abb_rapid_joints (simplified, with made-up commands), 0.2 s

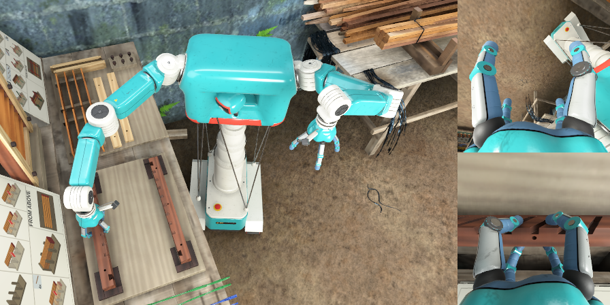R joints 74 57 -69 45 91 -86 26, 584 -484 63, -2 0 -100, 92 -39 -2, 46, tips 0 -32 123, 34 0 123, 0 28 122, -28 0 123. L joints 101 64 -56 99 -66 113 -25, 415 236 343, 0 0 -100, 0 -100 0, 126, tips 0 73 123, 73 0 123, 0 -73 123, -73 0 123. Torso joints 386. Base. Camera 1105 -88 1253, -59 4 -81, -1 100 6
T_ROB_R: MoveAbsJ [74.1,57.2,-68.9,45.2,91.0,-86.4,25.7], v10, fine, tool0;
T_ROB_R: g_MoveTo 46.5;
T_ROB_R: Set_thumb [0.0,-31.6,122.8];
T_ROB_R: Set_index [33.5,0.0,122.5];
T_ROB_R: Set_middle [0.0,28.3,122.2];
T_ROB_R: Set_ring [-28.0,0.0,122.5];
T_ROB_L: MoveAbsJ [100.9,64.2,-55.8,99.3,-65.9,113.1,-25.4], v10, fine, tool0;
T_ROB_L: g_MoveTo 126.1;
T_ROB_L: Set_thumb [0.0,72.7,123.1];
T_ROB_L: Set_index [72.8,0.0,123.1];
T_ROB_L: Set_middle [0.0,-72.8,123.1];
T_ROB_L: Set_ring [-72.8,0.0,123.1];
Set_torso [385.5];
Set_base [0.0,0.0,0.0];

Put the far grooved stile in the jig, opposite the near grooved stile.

T_ROB_R: MoveAbsJ [73.5,58.0,-68.4,46.4,91.1,-85.4,26.0], v30, fine, tool0;
T_ROB_R: g_MoveTo 31.5;
T_ROB_R: Set_thumb [0.0,-16.5,117.7];
T_ROB_R: Set_index [14.5,-1.0,116.5];
T_ROB_R: Set_middle [-5.0,7.3,113.2];
T_ROB_R: Set_ring [-6.1,-1.0,113.6];
T_ROB_L: MoveAbsJ [100.9,64.3,-55.8,99.4,-65.9,113.1,-25.5], v10, fine, tool0;
Set_base [0.1,0.0,0.0];
